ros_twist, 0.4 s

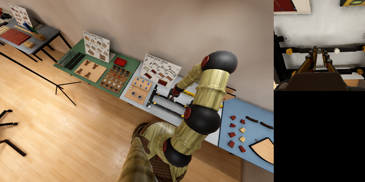R 499 41 77, 0 0 -100, 1 -100 0, 18. Base. Camera 28 218 1054, 36 18 -92, 44 -90 0

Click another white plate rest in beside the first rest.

twist: {linear: {x: 0.003, y: 0.000, z: 0.020}, angular: {x: 0.00, y: 0.00, z: 0.00}}
gripper: {position: 0.000}
cmd_vel: {linear: {x: 0.000, y: 0.000}, angular: {z: 0.000}}
